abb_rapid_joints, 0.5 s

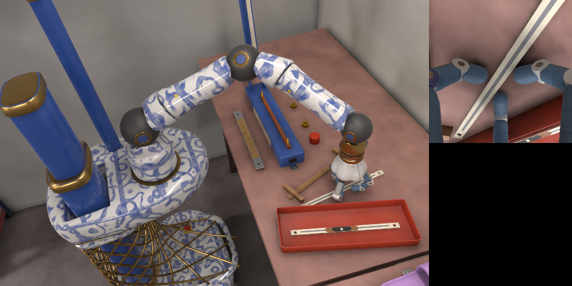R joints 0 65 -53 74 52 66 29, 563 -272 782, 0 0 -100, 7 -100 0, 33, tips 0 -25 133, 21 12 132, -21 12 133. Torso joints 460. Camera 130 -788 1662, 11 70 -71, 94 -30 -15
MoveAbsJ [0.5,64.7,-52.9,73.8,52.2,66.1,28.7], vmax, fine, tool0;
g_MoveTo 33.0;
Set_thumb [0.0,-24.9,132.5];
Set_index [21.3,12.2,132.3];
Set_middle [-20.7,12.2,132.6];
Set_torso [459.6];

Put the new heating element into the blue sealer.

MoveAbsJ [0.6,65.2,-52.5,73.7,52.4,65.6,28.6], vmax, fine, tool0;
g_MoveTo 33.2;
Set_thumb [0.0,-24.7,132.5];
Set_index [20.6,12.4,132.4];
Set_middle [-20.8,12.4,132.7];
